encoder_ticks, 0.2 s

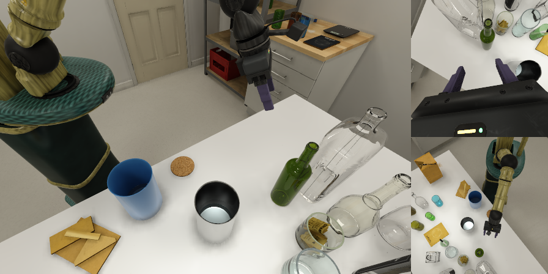R joints -6 38 -11 84 9 33 -4, 713 -14 1156, 44 -4 -90, -6 -100 1, 70. Torso joints 794. Camera 635 -434 1439, -13 66 -74, 98 19 0
1978,2484,1923,2998,2154,2419,2002,70,794

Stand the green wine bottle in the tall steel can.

2029,2547,1949,2929,2171,2377,1970,70,794
